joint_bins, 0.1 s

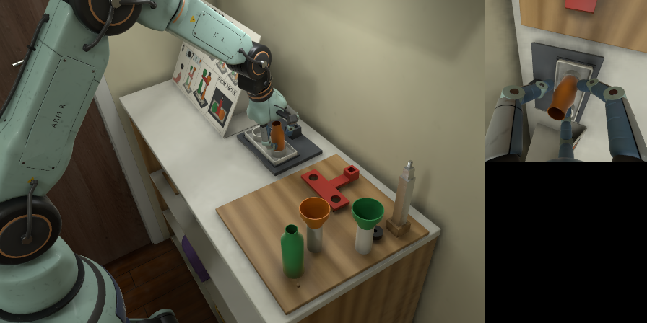R joints -12 26 99 -3 30 -145, 537 125 76, 26 7 -96, -91 35 -22, 42, tips 0 -30 146, 24 14 147, -25 14 146. Torso joints 213. Base. Camera 115 -603 714, 31 70 -65, 87 -48 -11

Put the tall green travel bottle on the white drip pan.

128 128 128 128 128 128 94 128 128 128 128 128 128 128 128 128 128 128 128 128
